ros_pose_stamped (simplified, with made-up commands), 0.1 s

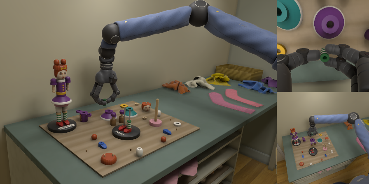R 945 -81 60, 1 0 -100, 45 89 1, 6, tips 0 -15 158, 15 13 160, -15 12 160. Camera 290 885 488, 42 -86 -30, -89 -46 6
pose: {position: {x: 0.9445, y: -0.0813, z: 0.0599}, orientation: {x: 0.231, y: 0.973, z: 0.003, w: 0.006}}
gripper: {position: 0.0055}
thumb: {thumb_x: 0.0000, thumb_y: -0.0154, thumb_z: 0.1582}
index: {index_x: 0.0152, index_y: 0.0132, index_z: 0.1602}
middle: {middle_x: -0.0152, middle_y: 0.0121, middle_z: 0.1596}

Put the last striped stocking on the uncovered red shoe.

pose: {position: {x: 0.9095, y: -0.0556, z: 0.0878}, orientation: {x: 0.239, y: 0.971, z: 0.003, w: 0.003}}
gripper: {position: 0.0000}
thumb: {thumb_x: 0.0000, thumb_y: -0.0133, thumb_z: 0.1571}
index: {index_x: 0.0152, index_y: 0.0101, index_z: 0.1590}
middle: {middle_x: -0.0152, middle_y: 0.0103, middle_z: 0.1589}
